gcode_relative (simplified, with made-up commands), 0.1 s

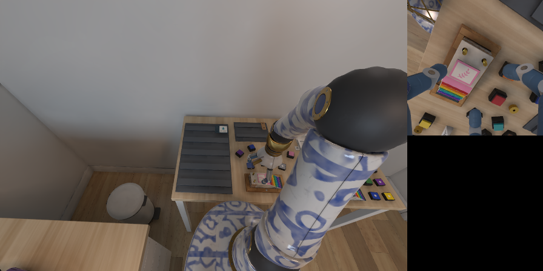R 355 -82 94, -1 -1 -100, 100 -3 -1, 79, tips 0 -48 147, 41 24 146, -41 24 146. Base. Camera 15 153 743, 62 1 -78, 2 -100 0

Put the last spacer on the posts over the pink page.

G91 G1 X14.6 Y-3.1 Z1.3 A0.7 B-0.3 C1.2 S80.0
